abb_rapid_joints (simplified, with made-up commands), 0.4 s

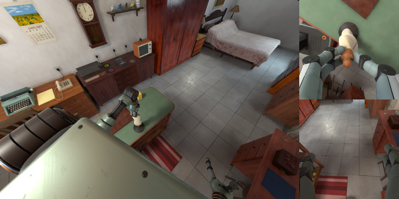R joints -52 0 126 -39 -18 135, 329 -298 304, 85 -18 -50, -23 -97 -3, 126, tips 0 -75 146, 12 74 147, -12 74 147. L joints -1 22 105 23 -103 -162, 411 319 278, 0 0 -100, 98 21 0, 14, tips 0 16 146, 12 -16 147, -12 -16 146. Torso joints 890. Base. Head 30 52. Camera 117 13 967, 53 32 -78, 50 -87 -1
T_ROB_R: MoveAbsJ [-52.2,0.2,126.1,-38.9,-17.9,134.8], v10, fine, tool0;
T_ROB_R: g_MoveTo 126.1;
T_ROB_R: Set_thumb [0.0,-74.9,145.6];
T_ROB_R: Set_index [11.5,73.6,146.7];
T_ROB_R: Set_middle [-11.5,73.6,146.7];
T_ROB_L: MoveAbsJ [-0.6,21.6,105.0,23.0,-103.2,-162.0], v10, fine, tool0;
T_ROB_L: g_MoveTo 14.5;
T_ROB_L: Set_thumb [0.0,15.8,145.7];
T_ROB_L: Set_index [11.5,-15.7,146.7];
T_ROB_L: Set_middle [-11.5,-15.9,146.4];
Set_torso [890.1];
Set_base [0.0,0.0,0.0];
Set_head [30.0,52.0];

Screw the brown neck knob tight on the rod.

T_ROB_R: MoveAbsJ [-52.2,0.1,126.1,-38.9,-17.9,134.8], v10, fine, tool0;
T_ROB_L: MoveAbsJ [-0.8,22.0,105.0,23.3,-103.2,-117.7], v10, fine, tool0;
T_ROB_L: g_MoveTo 26.2;
T_ROB_L: Set_thumb [0.0,22.1,145.7];
T_ROB_L: Set_index [11.5,-20.7,146.7];
T_ROB_L: Set_middle [-11.5,-21.0,146.3];
Set_base [-0.2,-0.1,0.0];
